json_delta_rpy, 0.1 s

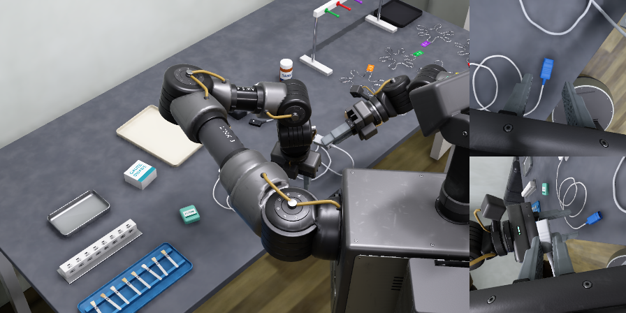R 520 173 162, -40 81 -43, 43 -24 -87, 14. L 471 242 70, 20 -7 -98, -34 -94 0, 42. Camera -678 279 1262, 72 7 -70, 9 -100 -1

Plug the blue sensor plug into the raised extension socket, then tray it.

{"right": {"grip": 0.00}, "left": {"position": {"x": 1.8, "y": -0.2, "z": -9.4}, "rotation": {"roll": 0.3, "pitch": 0.2, "yaw": 0.0}}}
